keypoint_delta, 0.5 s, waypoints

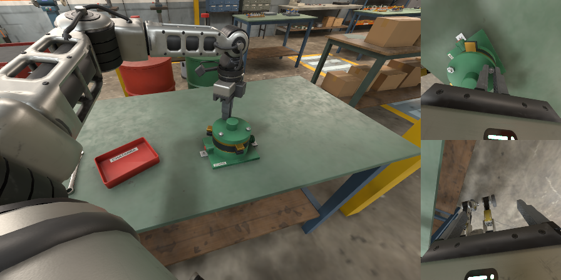R 347 205 47, 0 100 0, 83 0 -56, 110. L 53 310 454, 0 100 0, 47 0 88, 12. Base. Head 34 43. Camera 1272, 0 68 73, 100 0 0

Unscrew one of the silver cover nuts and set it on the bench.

R500500500 L500500501484500492516500508 B500500500
